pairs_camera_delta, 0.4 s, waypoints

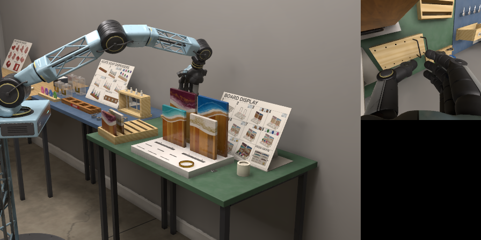R 43 -135 2421, -22 75 63, -38 -66 65, 16, tips 0 -21 176, 30 19 178, 0 19 178, -30 18 178. Base. Camera 812, 0 -96 -29

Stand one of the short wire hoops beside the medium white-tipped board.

position x=-11 y=+46 z=+59 rotation rx=+2.7 ry=-11.2 rz=-4.7 grip=-1 thumb thumb_x=+0 thumb_y=-1 thumb_z=+0 index index_x=+0 index_y=+0 index_z=+0 middle middle_x=+0 middle_y=-1 middle_z=-1 ring ring_x=+0 ring_y=+0 ring_z=-1 | base forward=+0 left=+0 turn_left=+0.0
